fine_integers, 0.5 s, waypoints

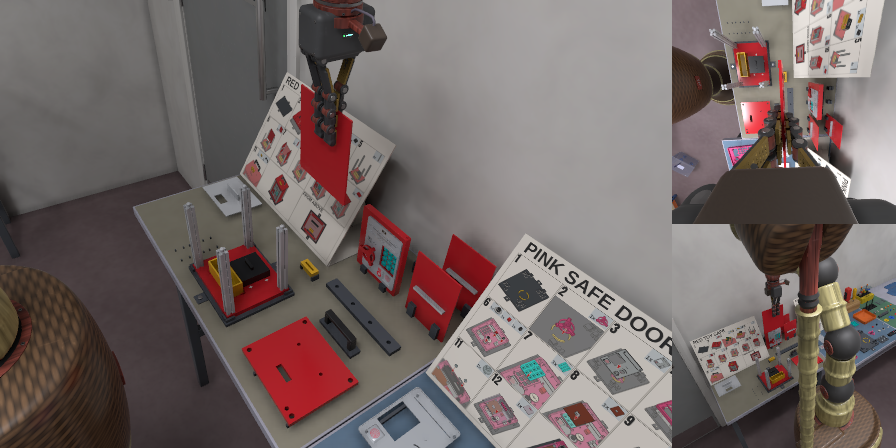R 587 -52 1179, 2 3 -100, 100 0 2, 3. Base. Camera 207 -564 1514, 48 60 -63, 81 -58 7
58733,-5197,117852,-22198,-22123,-636,254,0,0,0

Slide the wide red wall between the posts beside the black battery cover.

53147,4116,113402,-22014,-21924,-550,0,9,-17,0
